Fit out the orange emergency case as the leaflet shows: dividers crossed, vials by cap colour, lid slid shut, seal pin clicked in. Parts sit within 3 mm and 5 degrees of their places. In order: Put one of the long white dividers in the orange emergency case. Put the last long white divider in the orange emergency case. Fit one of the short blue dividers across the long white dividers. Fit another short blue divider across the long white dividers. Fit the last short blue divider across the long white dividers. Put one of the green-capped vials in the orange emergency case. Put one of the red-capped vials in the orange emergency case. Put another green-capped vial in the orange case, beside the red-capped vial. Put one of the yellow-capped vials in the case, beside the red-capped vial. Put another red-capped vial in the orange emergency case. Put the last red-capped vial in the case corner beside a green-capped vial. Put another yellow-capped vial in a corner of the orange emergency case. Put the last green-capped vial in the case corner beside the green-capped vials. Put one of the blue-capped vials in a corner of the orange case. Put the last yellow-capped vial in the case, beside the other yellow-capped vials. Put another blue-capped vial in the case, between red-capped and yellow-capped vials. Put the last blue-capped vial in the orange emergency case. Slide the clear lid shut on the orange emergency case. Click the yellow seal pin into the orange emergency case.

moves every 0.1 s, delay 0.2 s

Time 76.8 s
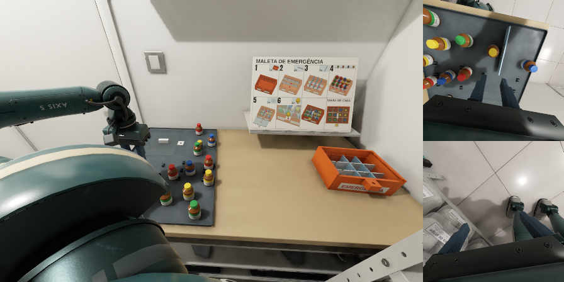C536 R527712150500600500412500548110e501588141 L439588344500600501401500511031e389526288 E546535

hold
hold
hold
hold
L500511500500500500490
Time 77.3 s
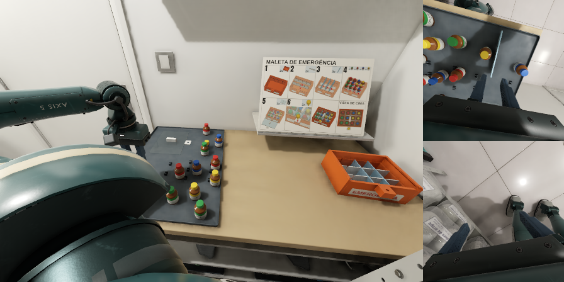C536 R527712150500600500412500548110e500588141 L439587344500600501401500511031e389526288 E546535

L501523501
L501531501
L500534501
L500532500
L500527500e501506508
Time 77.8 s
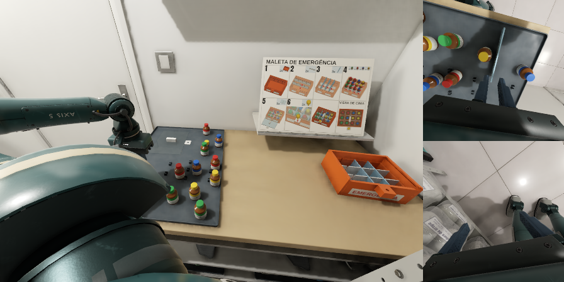C536 R527712150500600500412500548110e500588141 L440601345500600501401500511021e390526291 E546535

L500522500
L500518501
L500511500
hold
hold
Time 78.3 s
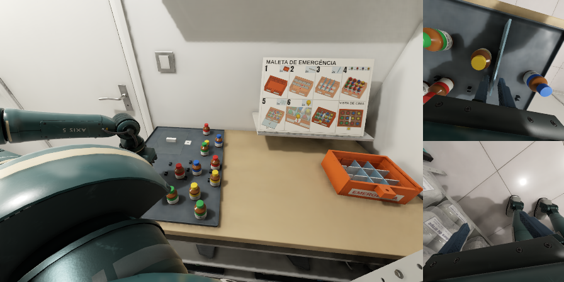C536 R527712150500600500412500548110e501588141 L440610345500600501401500511021e390528295 E546535

hold
L500500500500500500479
hold
hold
hold
L500497500
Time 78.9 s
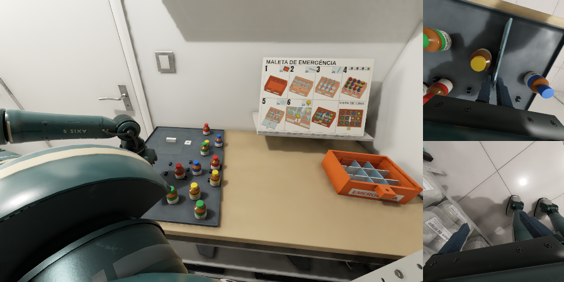C536 R527712150500600500412500548110e501588141 L440611345500600501401500511003e390528295 E546535

L500485500
L500471500
L500455500
L500446500e497499487
L500451500
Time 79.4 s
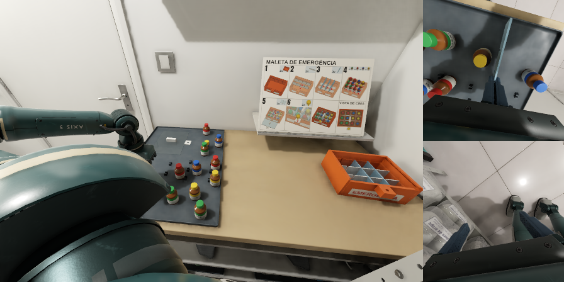C536 R527712150500600500412500548110e501588141 L440599345500600501401500511002e390526291 E546535

L500464499
L500481500
hold
hold
hold
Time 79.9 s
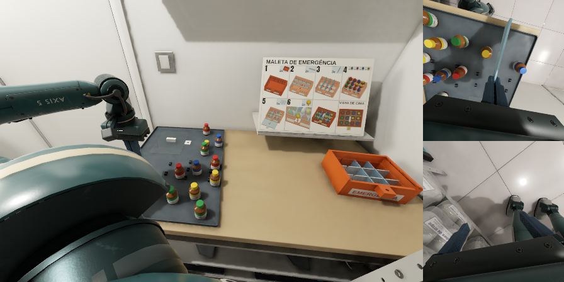C536 R527712150500600500412500548110e500588141 L440583344500600501401500512002e389526289 E546535

B500500499
B500500492
B500500480
B500500465
B500500452
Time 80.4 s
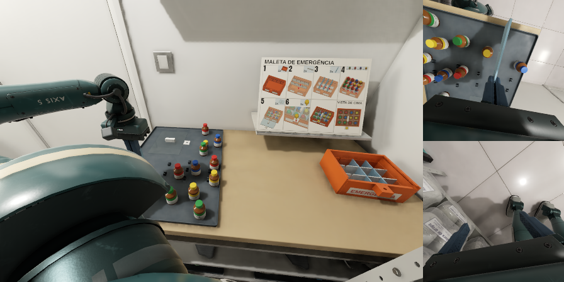C536 R527712150500600500412500548110e501588141 L440583345500600501401500511002e389526289 E546535

B500500440
B500500432
B500500426
B500500424
B500500424
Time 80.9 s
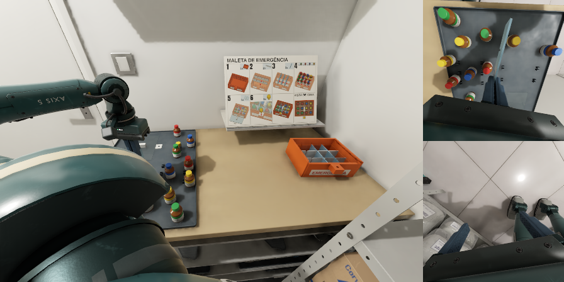C536 R527712150500600500412500548110e501588141 L440583345500600501401500511002e389526289 E546535

B500500428
B500500434
B500500444
B500500456
B500500469
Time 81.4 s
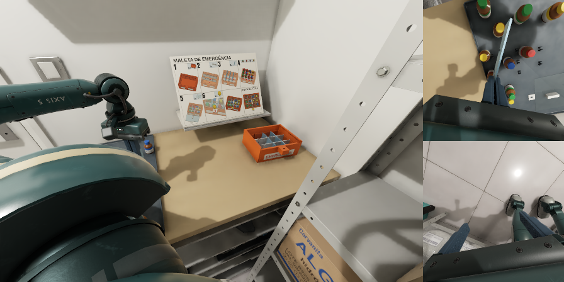C536 R527712150500600500412500548110e500588141 L440583345500600501401500511002e389526289 E546535

B500500484
hold
hold
hold
hold
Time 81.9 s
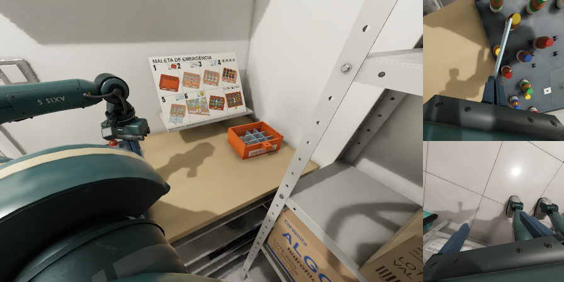C536 R527712150500600500412500548110e501588141 L440583345500600501401500511002e389526289 E546535

L501500501500501500500
L509500504500506500500
L518500508500513500500
L531500514500522500500
L541500519500530500500
L548501523500536500500
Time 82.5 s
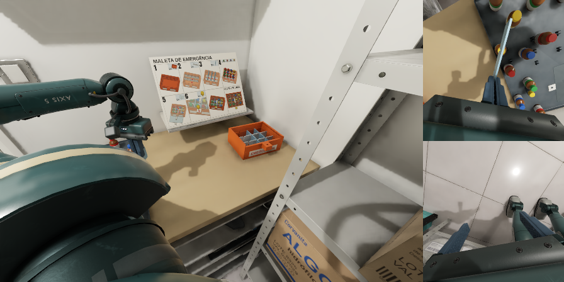C536 R527712150500600500412500548110e501588141 L445583347500600501403500524002e391527297 E546535

L552501525500538500500
L555500526500539500500
L555500526501540500500
L555500525501540499500
L555500525501540499500
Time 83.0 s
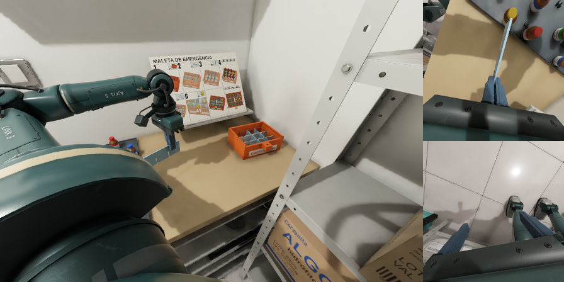C536 R527712150500600500412500548110e501588141 L471583359500600500439500579002e408539326 E546535

L555500526500540500500e553523537
L555500526500540500500
L555500525501540500500
L555501525501540499500
L555500526501540499500
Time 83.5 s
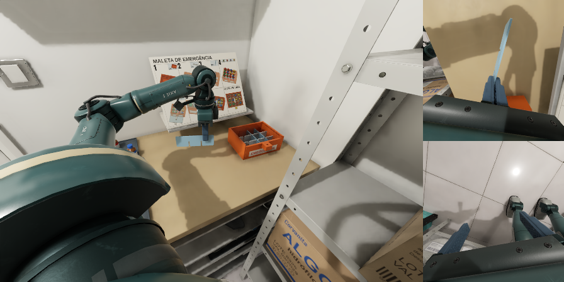C536 R527712150500600500412500548110e501588141 L503584373501600499515500599002e437550345 E546535

L554500526501540499500
L554500526501540500500
L554500526501539500500
L550503524501536499500
L542507521501531499500
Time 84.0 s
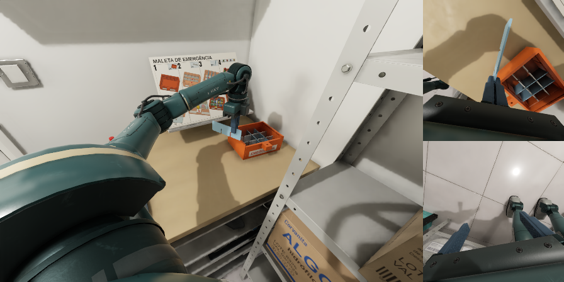C536 R527712150500600500412500548110e501588141 L529584385501600498572500570002e470549349 E546535

L528513515502521499500
L516516509502512499500
L505512505501505500500
hold
hold
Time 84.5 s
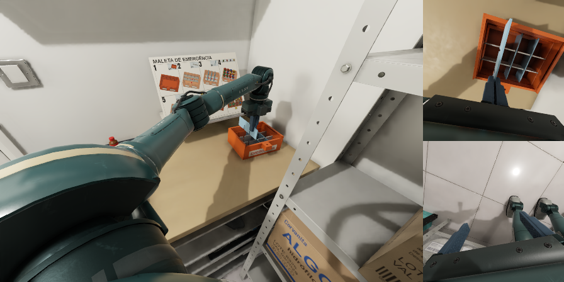C536 R527712150500600500412500548110e501588141 L545590392501600499594499535002e487547345 E546535

hold
L500500501
L500501501
L500507501
L499514502
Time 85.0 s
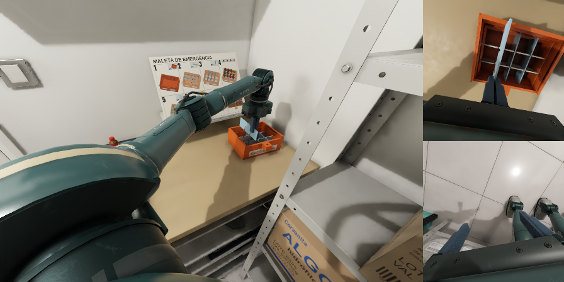C536 R527712150500600500412500548110e501588141 L545590392501600499594499535002e488547345 E546535

L499518502
L500516501
L500510500501499499500
hold
L499500500500500500500
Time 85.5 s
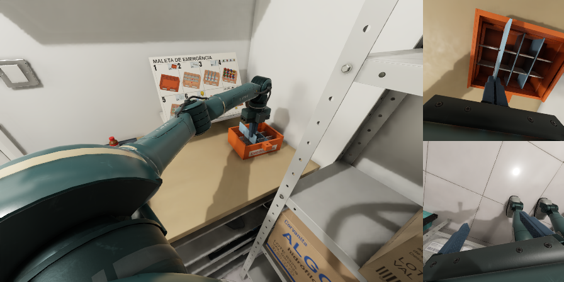C536 R527712150500600500412500548110e500588141 L545597393501600500594499535002e487550345 E546535

hold
hold
L500506500
L500514500
L500523500
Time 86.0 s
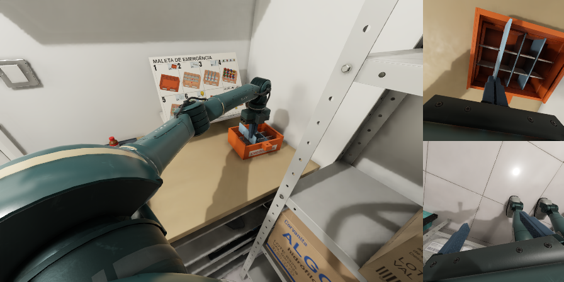C536 R527712150500600500412500548110e501588141 L545598393502600500594499535002e487551346 E546535

L500527500
L500525500
L500521500
L500512500
hold
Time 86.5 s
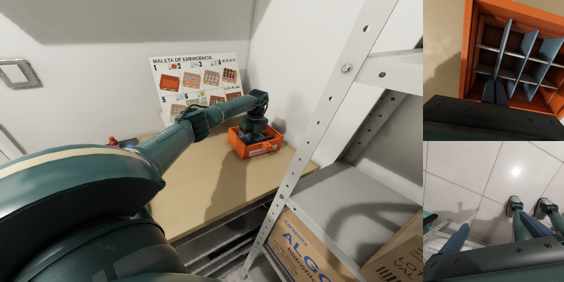C536 R527712150500600500412500548110e501588141 L545610393501600500594499535002e487556345 E546535

hold
L500502500500500500529
hold
L500502500
hold
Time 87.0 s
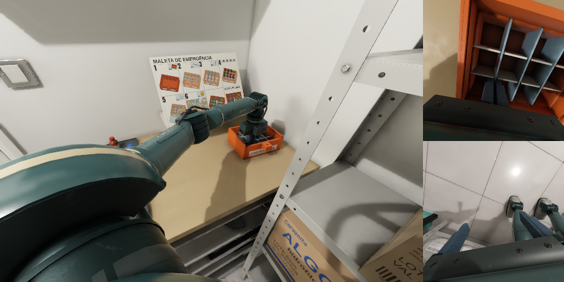C536 R527712150500600500412500548110e501588141 L545611393502600500594499535013e487556345 E546535

hold
hold
L500493500
L500480500
L497463499
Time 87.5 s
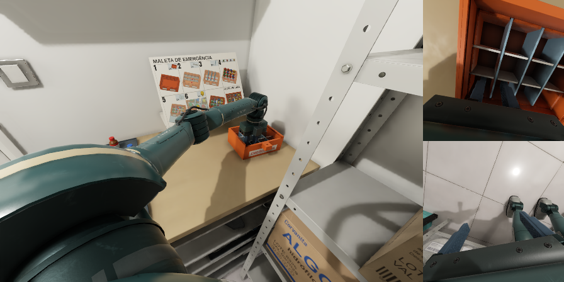C536 R527712150500600500412500548110e501588141 L545609393502600500594499535031e487556345 E546535

L491450498
L477452495500499500500
L458466490500498500500
L443483487499497501500
L437495486499497501500
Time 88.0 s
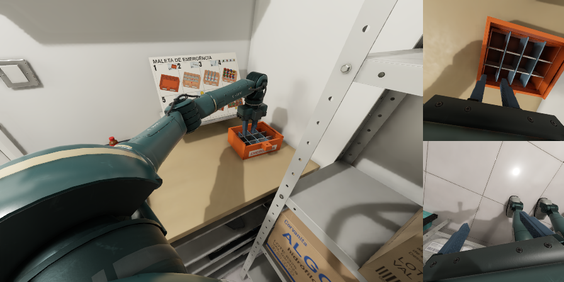C536 R527713150500600500412500548110e500588141 L536589391502600501593498536031e474549349 E546535

L436500485
L436501485499497500500
L436501485499497500500
L436501485499497500500
L435501485499497500500
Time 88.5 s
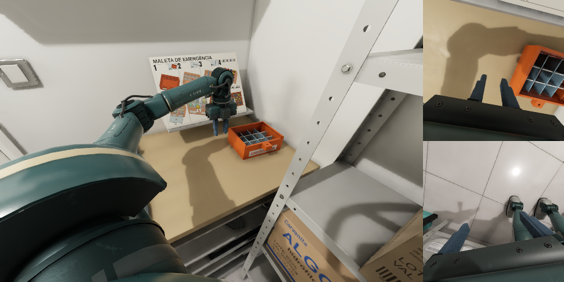C536 R527712150500600500412500548110e501588141 L500588383502600501591498541031e439550346 E546535

L435501485499497501500
L436501485499497501500
L437500485499497500500
L436500485500497500500
L436500485500497500500
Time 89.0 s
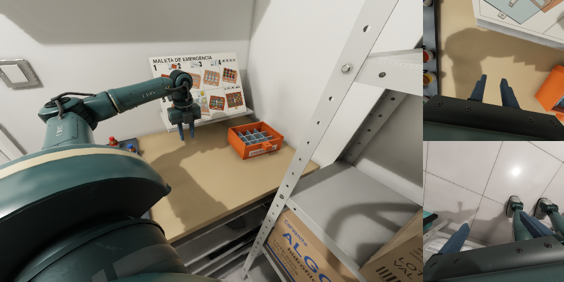C536 R527712150500600500412500548110e501588141 L469588376501600501589498546031e410541329 E546535

L437500485499497500500e469481456
L437500485499497500500
L437500485
L437500485500497501500
L438500486500497501500e487492463
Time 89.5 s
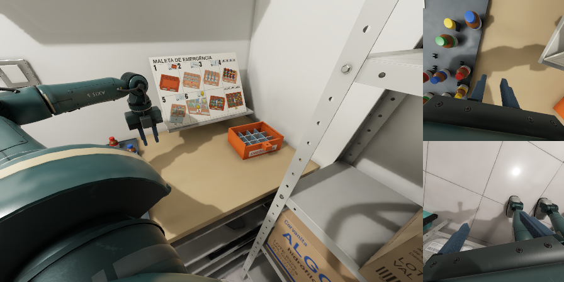C536 R527713150500600500412500548110e501588141 L436588369502600501587498550031e394530305 E546535

L439500487500497500500e489497465
L448502488
L462506491500498500500
L478507495
L491504499
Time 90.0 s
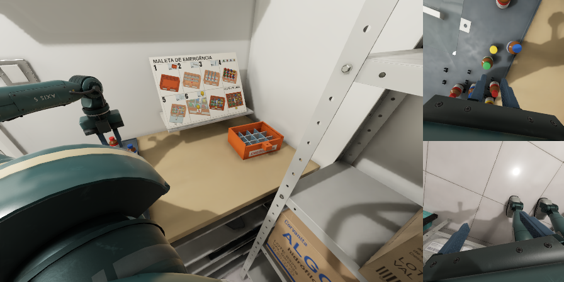C536 R527712150500600500412500548110e501588141 L406589362502600501584498554031e389528289 E546535

L498501500
L500500500
hold
L500505500500500501506
L500515501
L501523502
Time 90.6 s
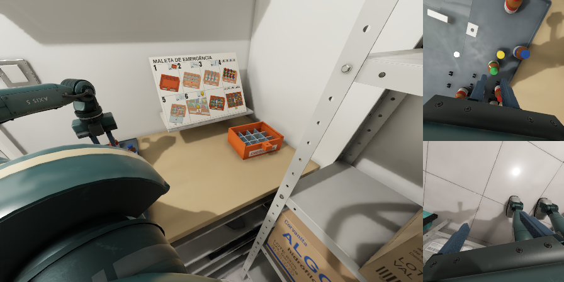C536 R527712150500600500412500548110e501588141 L405591362501600501584498554033e389528288 E546535

L500526502
L500524501
L500521501
L500514501
L500507500
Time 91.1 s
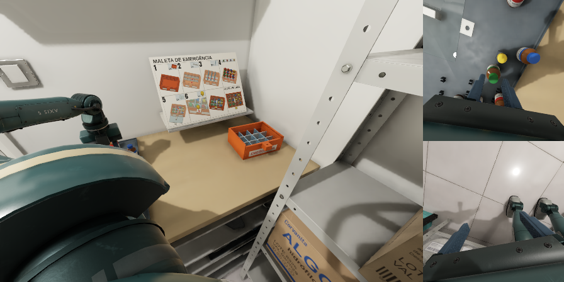C536 R527712150500600500412500548110e501588141 L405603363500600501584499554037e389529291 E546535

hold
hold
hold
L500500500499500500463
Le499505499
hold
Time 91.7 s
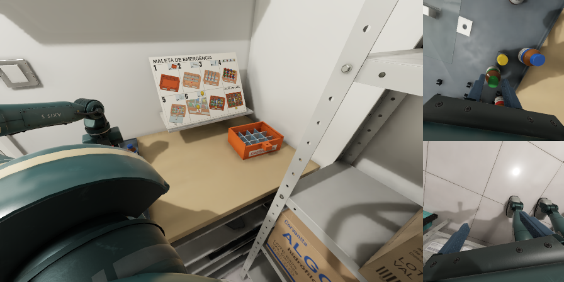C536 R527712150500600500412500548110e501588141 L405604363501600501584499554037e389530292 E546535

hold
hold
hold
hold
hold
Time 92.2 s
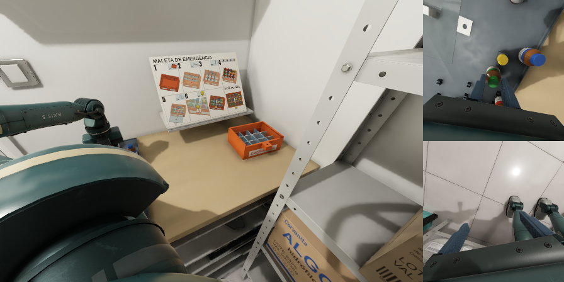C536 R527712150500600500412500548110e500587141 L405604363501600501584499554024e389531292 E546535

hold
hold
L500493500
L500480500
L501463500
L503449501
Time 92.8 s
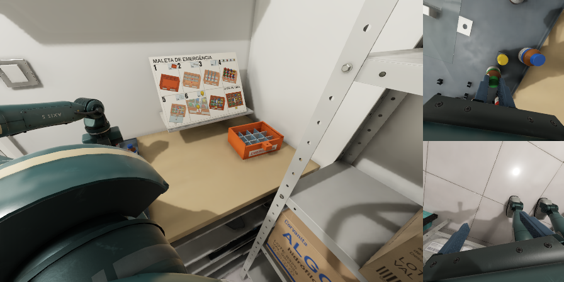C536 R527712150500600500412500548110e500588141 L405602363501600500584499554020e389530291 E546535

L514447504
L532455509500501500500
L548471514500503500500e507501526
L557488517500503500500
L561498519500503500500
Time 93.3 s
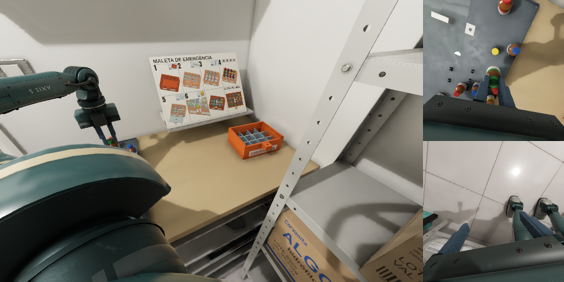C536 R527712150500600500412500548110e501588141 L414579365500600501585499553020e391526295 E546535

L563501519500503500500
L563500519500503499500
L562500518500503499500
L562501518500503500500
L562501518500503500500
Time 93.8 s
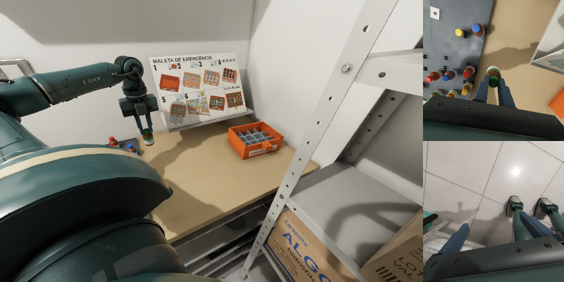C536 R527712150500600500412500548110e501588141 L446577374501600500587499549020e401533318 E546535

L562500519501503500500
L562500519501503499500
L563500519501503499500e556524535
L563500518500503500500e558514529
L562500518500503500500e558502524
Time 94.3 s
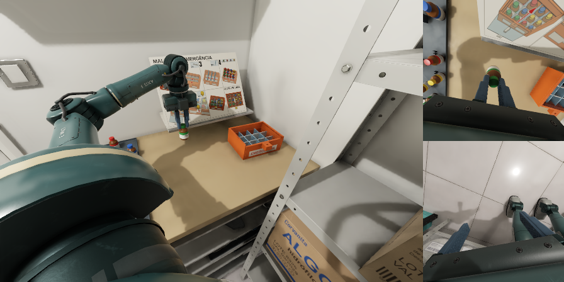C536 R527712150500600500412500548110e501588141 L482578385501600500590499543020e427549340 E546535

L562501518501503500500e557493519
L562500519501503500500e559492513
L562499519501503500500e565491509
L561502518501503500500
L558505518501503499500
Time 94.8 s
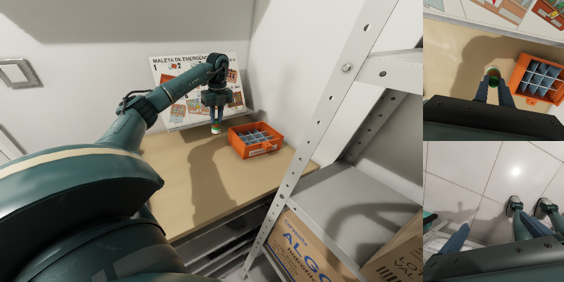C536 R527712150500600500412500548110e501587141 L512577393501600499592500539020e460547349 E546535

L547509515501503499500
L531515510
L515517506
L505511504
hold
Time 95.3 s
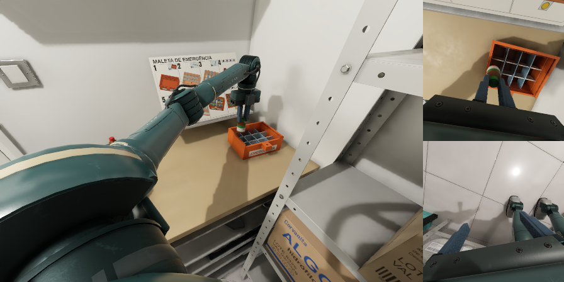C536 R527713150500600500412500548110e500588141 L535582399501600499594500535020e485543347 E546535

hold
L499500500
hold
hold
hold
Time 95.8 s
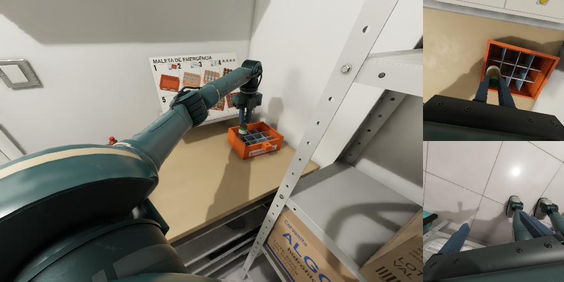C536 R527713150500600500412500548110e501588141 L536584400501600500594499535020e485544346 E546535

L500510500
L500521500
L500529500
L500531500
L501530500
L501527500
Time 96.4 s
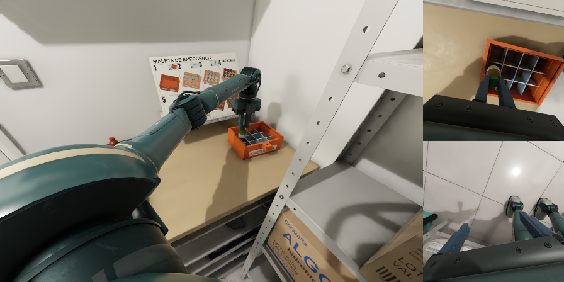C536 R527713150500600500412500548110e501588141 L536593400501600500593499535020e484549346 E546535

L500521499
L500517499
L500509500
hold
hold
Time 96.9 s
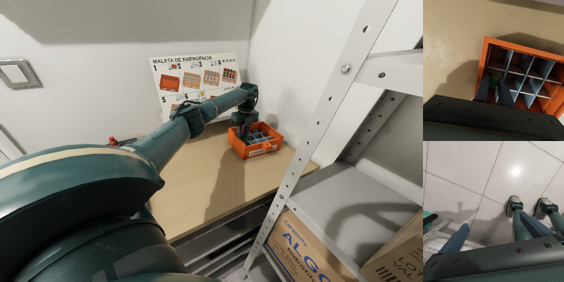C536 R527713150500600500412500548110e501588141 L536605400501600500593499536020e484553346 E546535

L500502500500501500510
L500502500500501500507
L500501500500500500500
hold
L500492500
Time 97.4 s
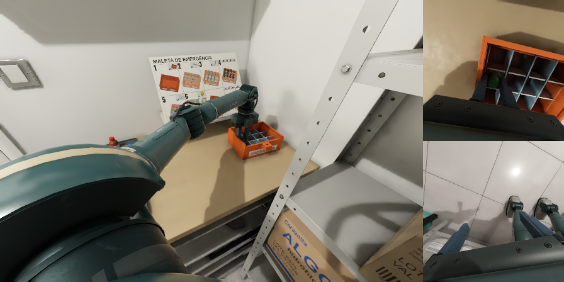C536 R527713150500600500412500548110e501588141 L536605400501600500594499535027e483554346 E546535

L499479500
L492467496499498500500
L479459490498495500500
L462465483498492499500
L449480476497489498500
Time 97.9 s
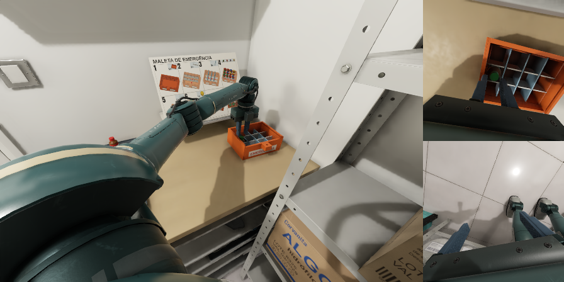C536 R527713150500600500412500548110e500588141 L532593398501600499593499538027e477550348 E546535

L442494473496487498500
L441499472495486498500
L441501471495486498500
L441501471495486498500
L441500472495487497500
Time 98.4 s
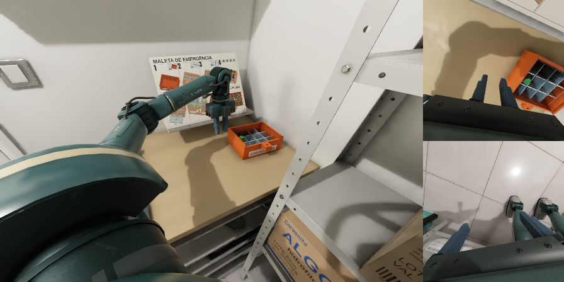C536 R527713150500600500412500548110e501588141 L504588385506600494582498558027e441551346 E546535

L441500472496487497500
L441500472496486497500
L441500471496486497500
L441500472496487497500
L441499472496487496500e461465446
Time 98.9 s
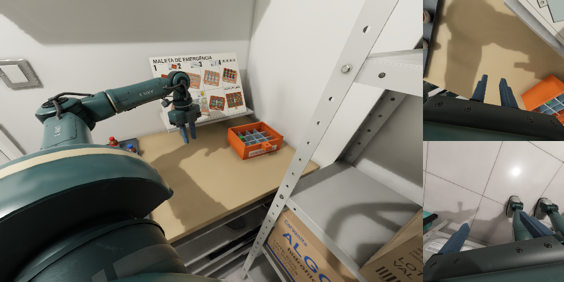C536 R527713150500600500412500548110e501588141 L473588371513599491565498576027e409539328 E546535

L442499473497486496500e467472443
L442499473497486496500e473478443
L443500474497487497500e480482446
L445500475498488497500e485487448
L454502478498489497500
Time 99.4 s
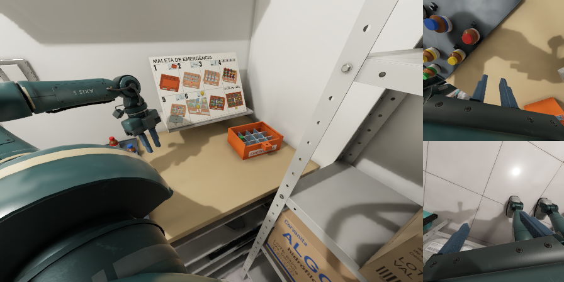C536 R527712150500600500412500548110e501588141 L443587357522597490545499589027e392525299 E546535

L466505484499492497500
L480507491499496499500
L492504497
hold
L500500500
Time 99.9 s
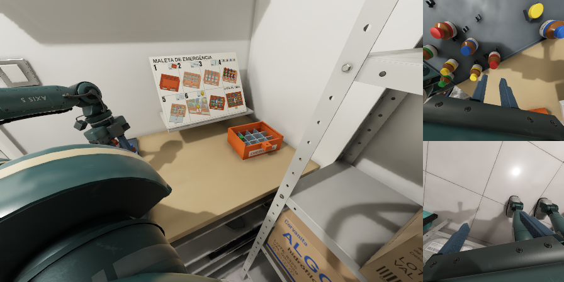C536 R527712150500600500412500548110e500587141 L427589350527596492534499594027e389523284 E546535

hold
L500506500500499500509
L500515499
L500522499500500500500
L500525499
L500524500
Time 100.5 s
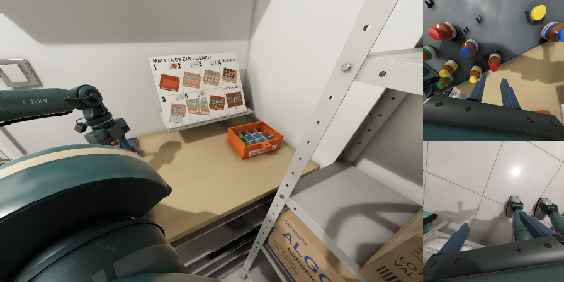C536 R527712150500600500412500548110e500587141 L427594350527596492533499594036e389523285 E546535

L501521500
L500514500
L499507500
hold
L500500500
